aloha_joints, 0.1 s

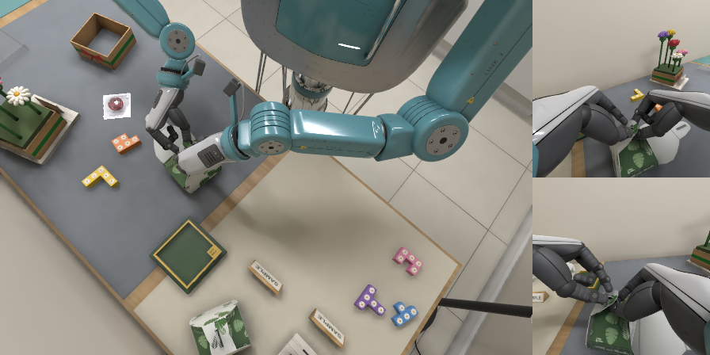R joints 60 58 -118 119 151 56 -5, 393 -189 78, 36 65 -67, 84 -53 -6, 0, tips 17 37 124, 18 50 125, 6 45 63. L joints 40 4 -67 85 31 -49 55, 399 -170 110, -24 -51 -83, -91 41 1, 0, tips 15 -36 124, 16 -58 126, 6 -44 74. Torso joints 441. Base. Camera 586 33 705, -32 -5 -94, -39 92 9
[0.696, 0.063, -1.172, 1.479, 0.533, -0.847, 0.966, 0.00, 0.015, -0.036, 0.124, 0.016, -0.058, 0.126, 0.006, -0.044, 0.074, 1.044, 1.004, -2.066, 2.074, 2.630, 0.971, -0.084, 0.00, 0.017, 0.037, 0.124, 0.018, 0.050, 0.125, 0.006, 0.045, 0.063, 0.441, 0.000, 0.000, 0.000]

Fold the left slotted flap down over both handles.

[0.692, 0.046, -1.178, 1.463, 0.512, -0.853, 0.973, 0.00, 0.015, -0.035, 0.125, 0.016, -0.058, 0.126, 0.006, -0.044, 0.074, 1.042, 1.002, -2.066, 2.072, 2.629, 0.973, -0.084, 0.00, 0.020, 0.047, 0.120, 0.018, 0.040, 0.121, 0.006, 0.045, 0.064, 0.441, 0.000, 0.000, 0.000]
